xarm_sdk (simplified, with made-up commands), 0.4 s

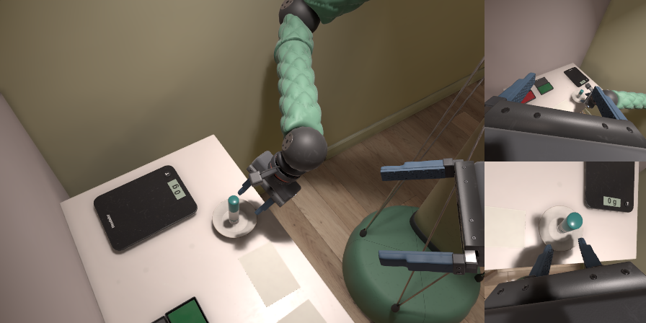R 682 -214 77, 42 -23 -88, 21 -92 34, 50. L 671 73 440, 66 -64 -39, -70 -71 0, 110. Camera 951 181 858, -32 -51 -80, -85 52 0
right.set_servo_cartesian([681.6, -213.9, 77.5, 158.8, -19.9, 20.4])
right.set_gripper_position(384)
left.set_servo_cartesian([671.3, 73.4, 440.1, -179.8, -66.9, -44.6])
left.set_gripper_position(850)

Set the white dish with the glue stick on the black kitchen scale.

right.set_servo_cartesian([669.9, -197.9, 70.4, 145.7, -15.5, 31.3])
right.set_gripper_position(129)
left.set_servo_cartesian([671.7, 73.2, 439.7, -179.7, -66.9, -44.8])
